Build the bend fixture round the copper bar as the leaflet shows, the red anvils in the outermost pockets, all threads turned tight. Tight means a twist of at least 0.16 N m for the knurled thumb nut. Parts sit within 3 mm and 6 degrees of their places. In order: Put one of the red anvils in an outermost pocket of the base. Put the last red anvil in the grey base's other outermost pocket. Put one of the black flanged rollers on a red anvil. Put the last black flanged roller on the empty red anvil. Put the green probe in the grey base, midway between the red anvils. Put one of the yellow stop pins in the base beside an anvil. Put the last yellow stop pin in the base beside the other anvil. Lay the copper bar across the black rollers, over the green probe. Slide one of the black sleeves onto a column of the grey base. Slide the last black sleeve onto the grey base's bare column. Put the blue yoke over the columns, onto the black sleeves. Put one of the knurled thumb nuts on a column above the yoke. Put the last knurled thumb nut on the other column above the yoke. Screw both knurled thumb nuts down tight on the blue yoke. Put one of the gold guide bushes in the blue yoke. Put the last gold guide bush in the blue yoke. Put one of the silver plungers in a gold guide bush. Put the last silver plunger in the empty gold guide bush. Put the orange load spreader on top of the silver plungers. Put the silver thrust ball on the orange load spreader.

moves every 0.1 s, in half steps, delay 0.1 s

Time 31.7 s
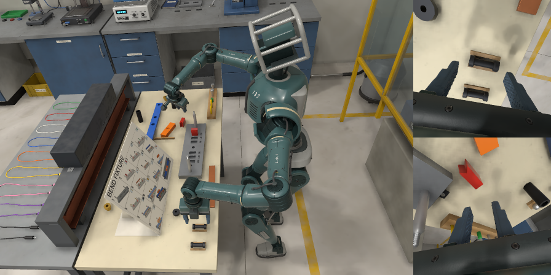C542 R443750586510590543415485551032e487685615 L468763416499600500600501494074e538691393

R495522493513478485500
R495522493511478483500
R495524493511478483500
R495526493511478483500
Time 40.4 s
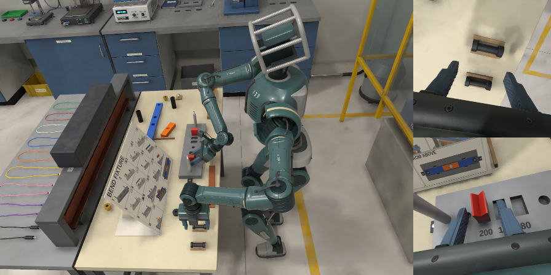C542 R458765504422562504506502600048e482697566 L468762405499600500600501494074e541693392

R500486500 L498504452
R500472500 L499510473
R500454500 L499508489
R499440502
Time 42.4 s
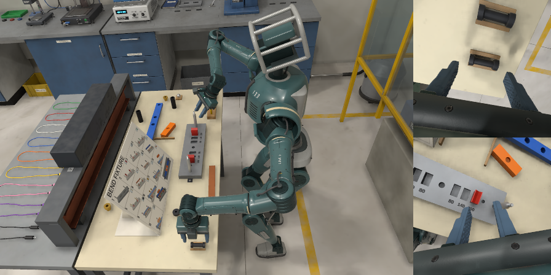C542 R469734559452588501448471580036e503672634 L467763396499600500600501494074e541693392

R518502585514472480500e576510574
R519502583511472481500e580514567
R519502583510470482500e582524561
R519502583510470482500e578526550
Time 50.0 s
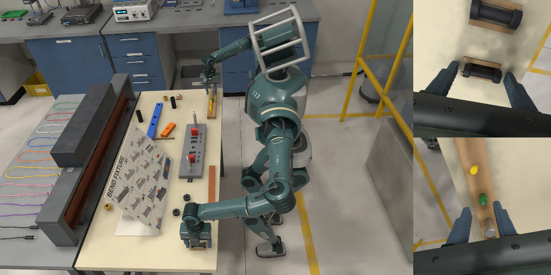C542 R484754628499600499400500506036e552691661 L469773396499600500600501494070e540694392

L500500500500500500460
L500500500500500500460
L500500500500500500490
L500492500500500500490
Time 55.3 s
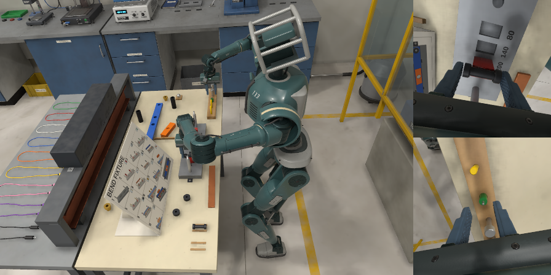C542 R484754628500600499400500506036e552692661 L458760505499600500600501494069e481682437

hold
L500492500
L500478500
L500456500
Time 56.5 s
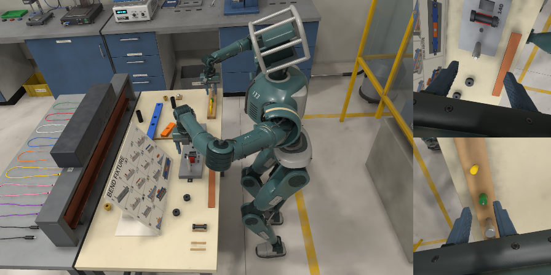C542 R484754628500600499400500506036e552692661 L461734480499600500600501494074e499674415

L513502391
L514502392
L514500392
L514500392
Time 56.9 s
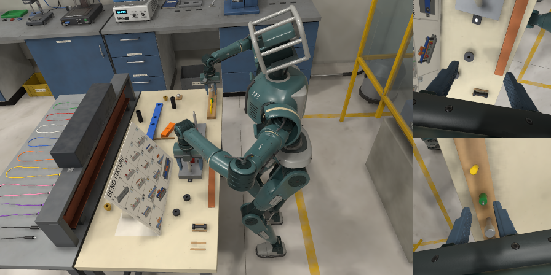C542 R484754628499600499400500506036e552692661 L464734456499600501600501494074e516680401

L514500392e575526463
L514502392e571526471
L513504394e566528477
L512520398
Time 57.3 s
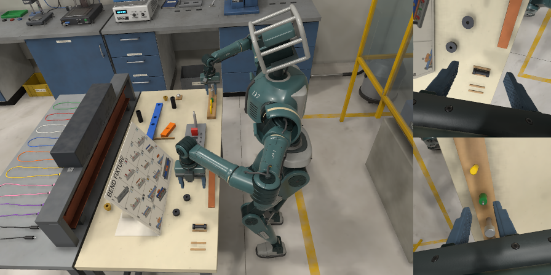C542 R484754628499600499400500506036e552692661 L467734432499600500600501494074e532687394

L512544408
L510568432
L504582461
L501584483500500500500
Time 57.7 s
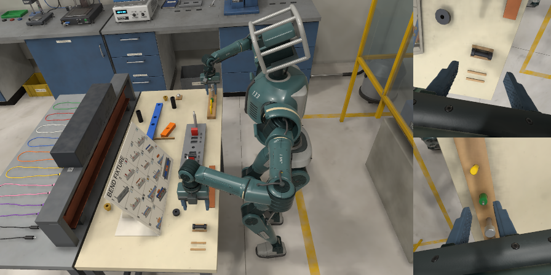C542 R484754628499600499400500506036e552692661 L469748417499600500600501494074e541692392

L501576496
L500562500
L499548502
L500532500
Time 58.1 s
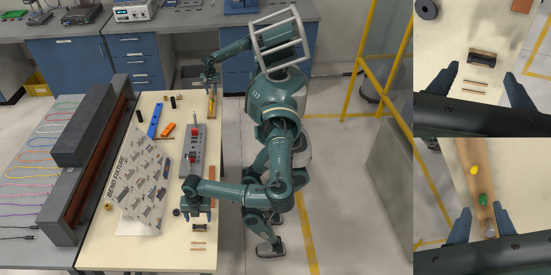C542 R484754628499600499400500506036e552692661 L469762416499600500600501494074e540693392

hold
L500502500
hold
hold
L499508502
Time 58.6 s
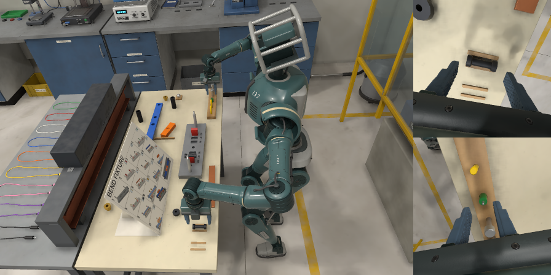C542 R484754628499600499400500506036e552692661 L469764416499600500600501494074e539693392

L499518502
L498530499
L497538500498500499500
L499534502
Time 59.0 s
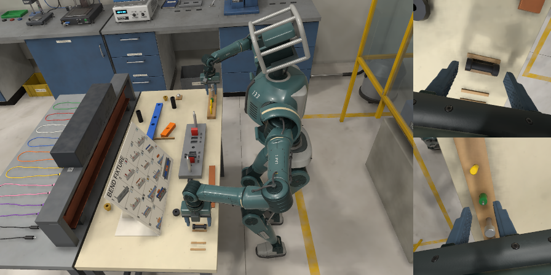C542 R484754628499600499400500506036e552692661 L469770416500600500600500494074e537693393

L500524500500500500500
L501512498
hold
hold
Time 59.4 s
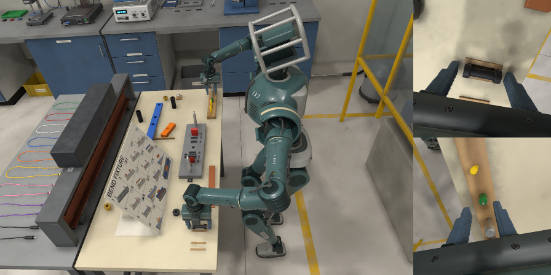C542 R484754628499600499400500506036e552692661 L469773416500600500600500494074e536693393

L499500502500500500460
L499500502500500500460
L500500500500500500460
L500498500500500500460
L500498500500500500460
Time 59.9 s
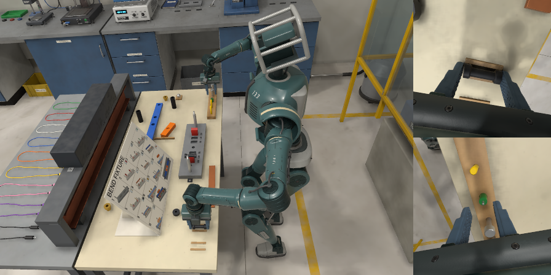C542 R484754628499600499400500506036e552692661 L469774416500600500600500494056e536693393

L500500500500500500490
L500496500500500500490
L500482500500500500490
L500462500
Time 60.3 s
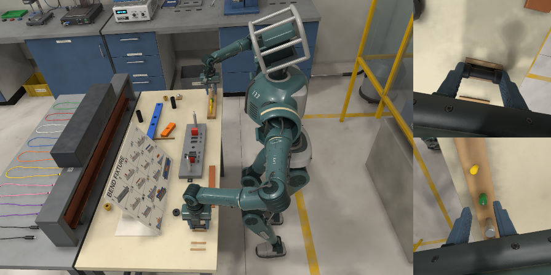C542 R484754628500600499400500506036e552692661 L469772416500600500600500494055e537693393

L500434500
L500408500
L500394503
L501396508
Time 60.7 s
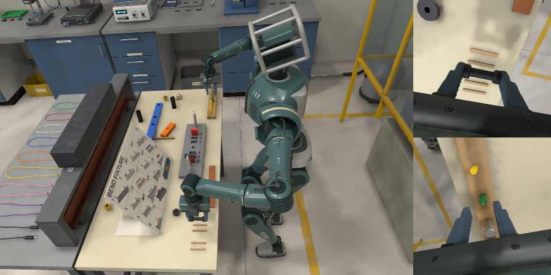C542 R484754628499600499400500506036e552692661 L469753417499600500600501494055e540692392

L500404528
L496414551
Re500502500 L494442579e458472509
L493468599e446466515
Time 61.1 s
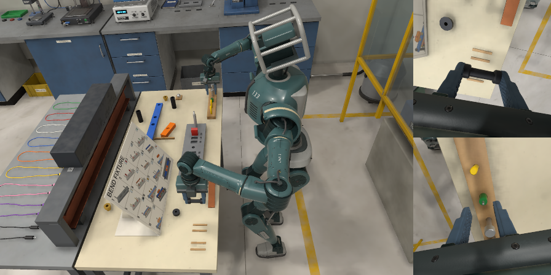C542 R484754628499600499400499506036e552692661 L468736428500600500600500494055e535689393

L491486604e439466520
L494498607e434468526
L494500607e433466530
L494502607
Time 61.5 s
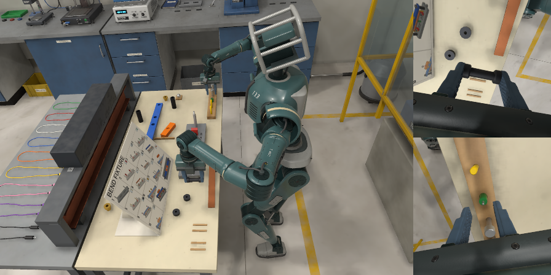C542 R484754628500600499400500506036e552693661 L467734451500600499600500494055e521681399

L493502609
L493500609
L493498609
L491498607e428472568
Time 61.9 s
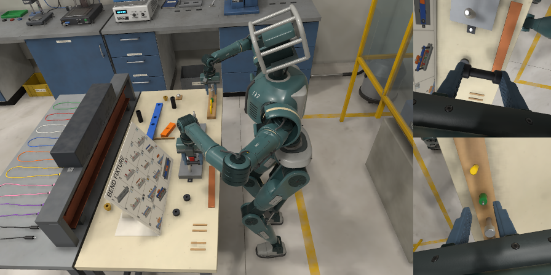C542 R484754628500600499400500506036e552693661 L465734475500600499600500494055e503675411

L491500607e432472576
L493500606e436478582
L493500609e441484586
L493498609e447488591
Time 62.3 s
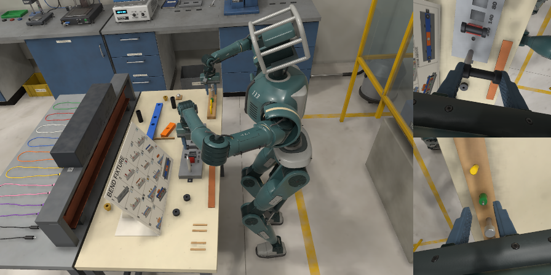C542 R484754628500600499400500506036e552693661 L464734499500600500600500494055e489670429

L494498607e453490597
L494500607
L491500607
L493500609
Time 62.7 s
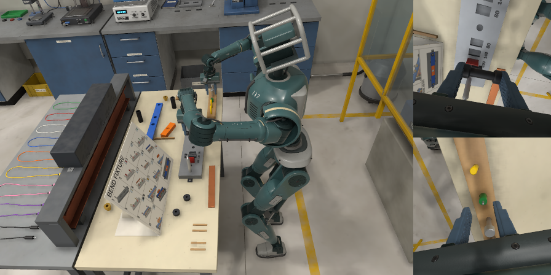C542 R484754628499600499400500506036e552692661 L462734523500600500600500494055e480669451

L494500607
L493506606
L493526599
L494550586
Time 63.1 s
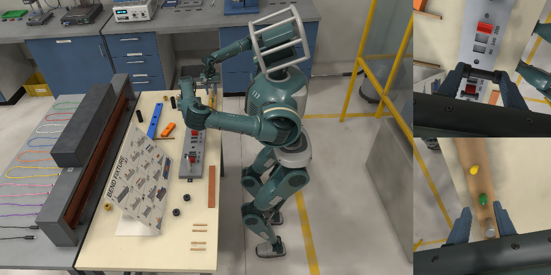C542 R484754628499600499400500506036e552693661 L461736546500600500600500494055e477672474

L494572557
L496584530e496542536
L498572512e497532519
L499546502
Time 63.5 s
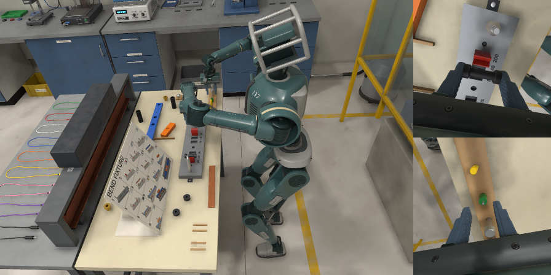C542 R484754628500600499400500506036e552693661 L460753555500600500600500494055e476680484

L498522499
hold
hold
hold
L501506498
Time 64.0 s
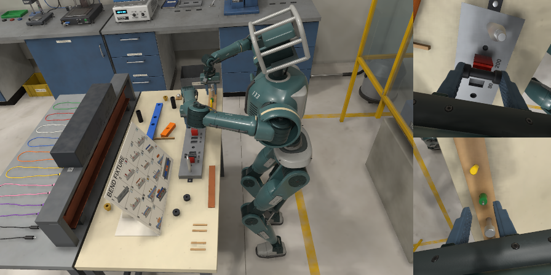C542 R484754628499600499400500506036e552693661 L460755555500600500600500494055e476682484

L501512498
L500516500
L500514500
L500512500
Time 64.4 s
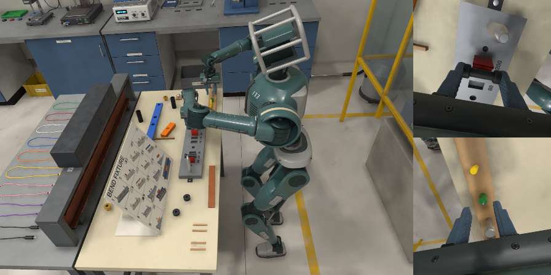C542 R484754628499600499400500506036e552693661 L460759555500600500600500494055e476684484

L500510500
L500506500
hold
hold
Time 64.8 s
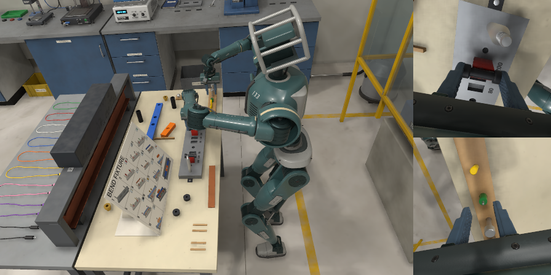C542 R484754628499600499400500506036e552693661 L460760555500600500600500494055e476684484

R500508500 L500502500500500500515
R499516502
R499530502
R500540503500502500500
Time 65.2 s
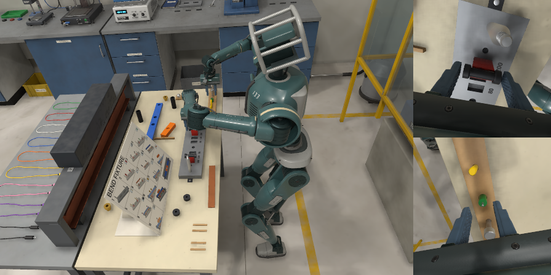C542 R484757628500600499400500506036e551693661 L460760555500600500600500494070e476684484

R500544503
R500540500 L500496500
R500528500 L500484500
R500518500502500501464 L501472496500500500480
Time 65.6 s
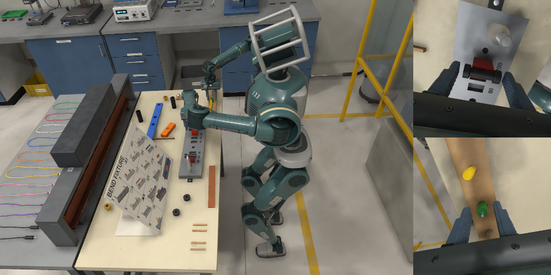C542 R484766628500600499400500507036e550694661 L460759555500600500600500494070e476684484

R500510500 L505466481
L511464462
L518472434
L524480408500498500500
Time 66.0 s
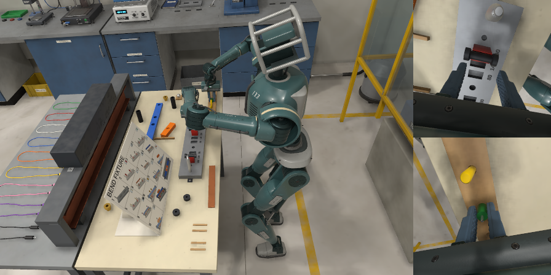C542 R484767628499600500400499507015e550694661 L463752546500600500600500494050e475678474

L526488397
L527490395
L529490397e522478401
R500496500 L530490395
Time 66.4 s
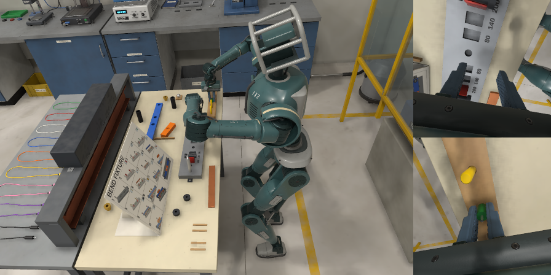C542 R484767628499600500400499507015e550694661 L469749524499600501600501495050e478673452

R500484500 L529490394
R500470500 L527492395
R500454500 L527492395497498500500
R500438500 L529490394e564498402
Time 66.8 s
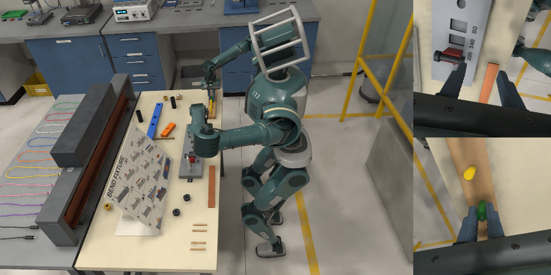C542 R484761628499600500400499507015e551694661 L475747501499600500600501496050e488672429

R500418500 L530490395e574502405
R498402499 L529490397e583514407
R495398491 L527490395e594526409
R492400478 L527492395e603532417
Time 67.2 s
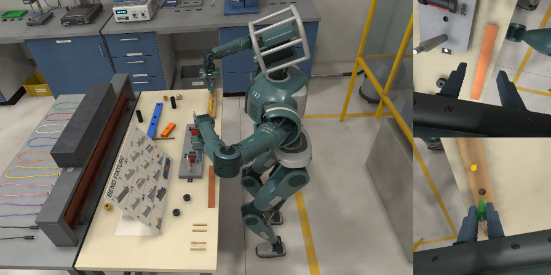C542 R484741627499600499400499507015e552691661 L482744478499600500600501496050e507675408

R487418450e455470494 L527492395e610542428
R479440425e439460488 L527490395e617548438
R475466409e424462481 L526494397498498499500
R475488401 L525500404
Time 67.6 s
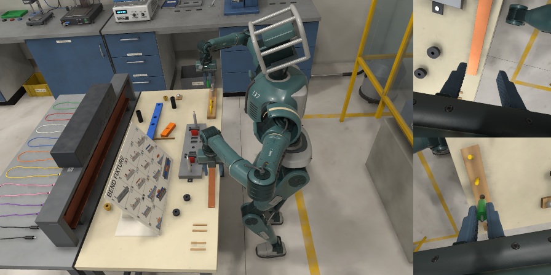C542 R480727612499600500400499507015e539684658 L488743455499600501600501496050e532686394

R474498397 L519508430
R472500396 L512514458
R474502397 L504512480
R474500397e418470445
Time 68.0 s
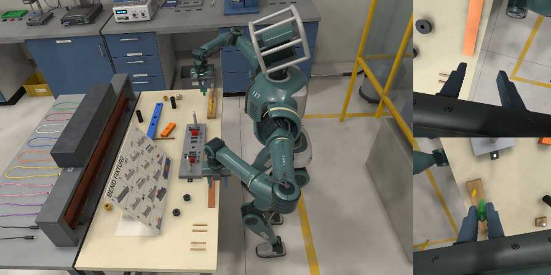C542 R474726589500600500400500507015e519678649 L491745445499600500600501497050e544694392

R474500397 L498500499
R472500396
R472500399
R472500399
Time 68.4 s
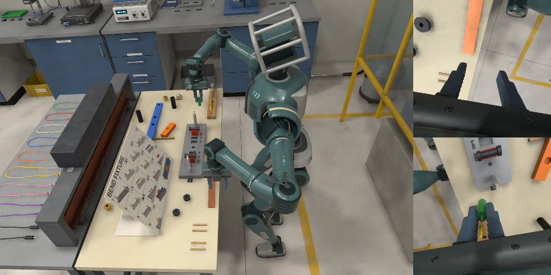C542 R468726566500600499400500507015e502673634 L491745445499600500600501497050e544694392

R474500397500498503500
R474502397e446486408
R474508397e453490406
R474518400e459502409
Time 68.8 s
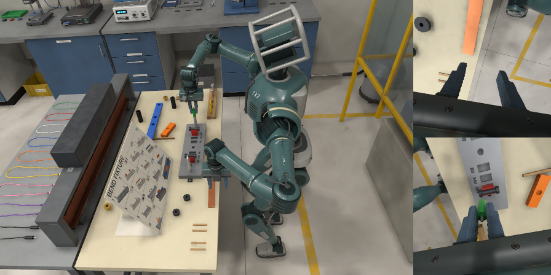C542 R463727543500600499400500506015e490671614 L491745445499600500600501497050e544694392

R478546417e466520422
R483570439
R490582465
R496582486
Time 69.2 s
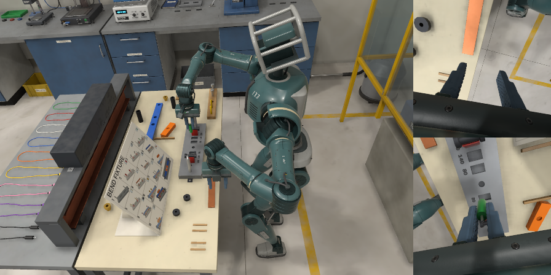C542 R459741529500600499400500506015e483677600 L491745445499600500600501497050e544694392

R500576497
R502566501
R502554501
R499540502
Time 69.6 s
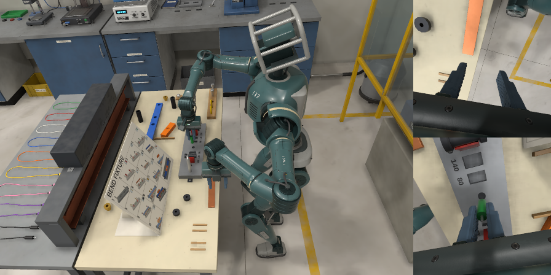C542 R459755528500600499400500506015e482685599 L491745445499600500600501497050e544694392

R499520502
hold
hold
R500500500
hold
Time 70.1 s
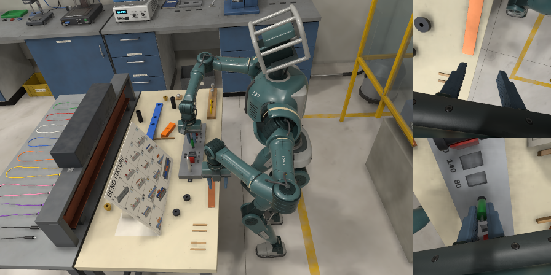C542 R459758528499600499400499506015e482686599 L491745445499600500600501497050e544694392

R500506500
R501512498
R501514498500500497500
R500514500
R500514500500500500500
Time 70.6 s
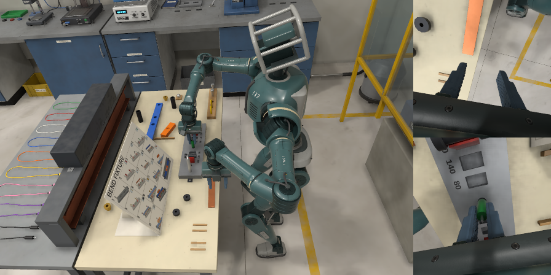C542 R459761528501600499400501506015e481688598 L491745445499600500600501497050e544694392

R500514500
R500512500
R500510500
R500506500
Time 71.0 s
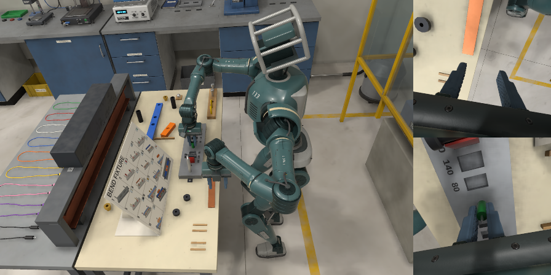C542 R459764528500600499400500506015e481690598 L491745445499600500600501497050e544694392

hold
hold
R500502500500500500515
hold
hold
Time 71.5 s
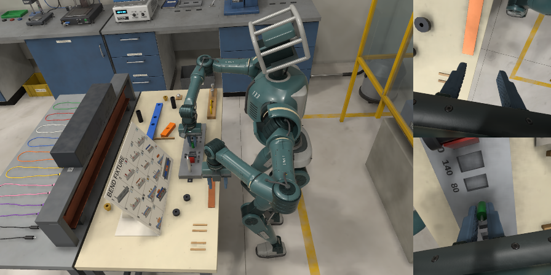C542 R459764528500600499400500506022e481690598 L491745445499600500600501497050e544694392

hold
R500492500
R500478500
R500466500
